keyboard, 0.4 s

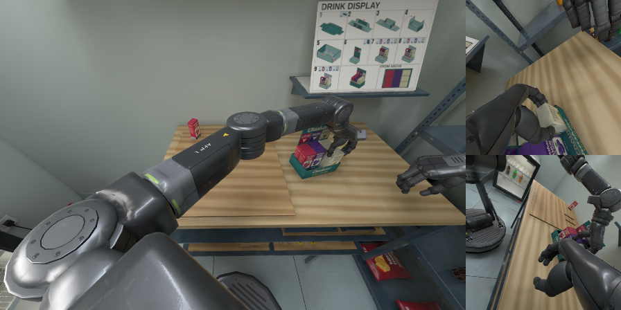R 531 408 253, 0 100 0, -94 1 34, 31, tips 15 24 124, 24 70 126, 7 70 126, -10 40 66, -22 39 60. L 407 437 446, -2 100 1, -97 -2 -24, 47, tips 15 -15 125, 24 -76 126, 6 -76 126, -10 -42 56, -22 -41 51. Base. Head 35 43. Camera 541, -1 70 71, 100 2 0

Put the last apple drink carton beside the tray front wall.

R> x1 L> a20 r42 s4 q2 z18 thumb 0 11 0 index 0 -11 0 middle 1 -11 0 ring 0 1 4 little 1 -1 3
